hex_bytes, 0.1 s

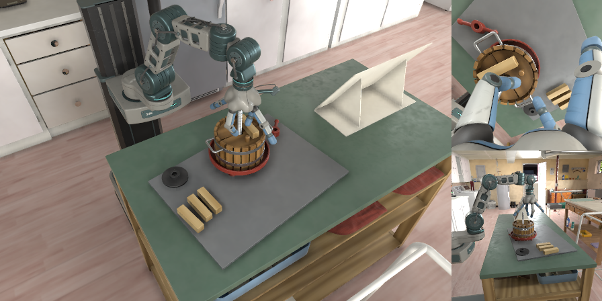R 43 759 852, 0 100 0, -67 0 -75, 40, tips 0 -29 157, 122 0 140, 0 30 158, -126 0 137. Base. Camera 1832, -1 71 70, 100 1 0

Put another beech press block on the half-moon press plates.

80689E8168017FC71CBF3800800800800800800800800800800800800800800800
